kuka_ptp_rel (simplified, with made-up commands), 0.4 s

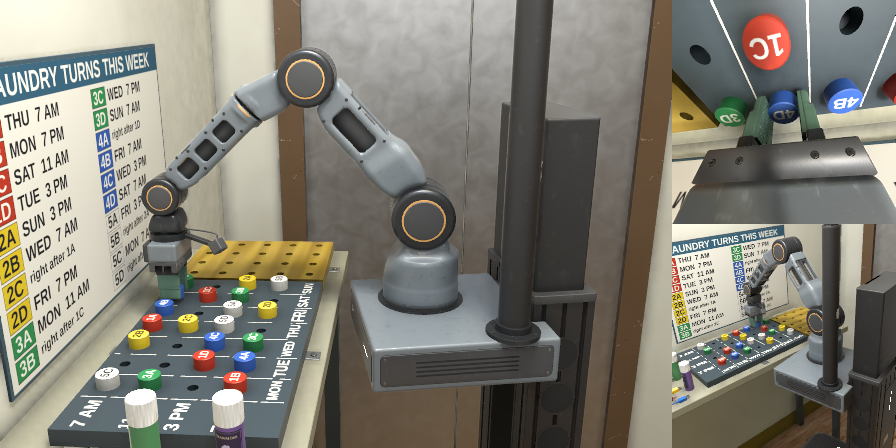R joints 9 33 101 0 46 2, 523 -75 44, 0 0 -100, 19 98 0, 32. Torso joints 540. Base. Camera 328 1158 540, -9 -95 -29, -99 10 -2

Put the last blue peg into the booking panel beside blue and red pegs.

PTP_REL {A1 0.03, A2 1.01, A3 -0.07, A4 -0.02, A5 -0.91, A6 -0.02}
GRIP(22.1)
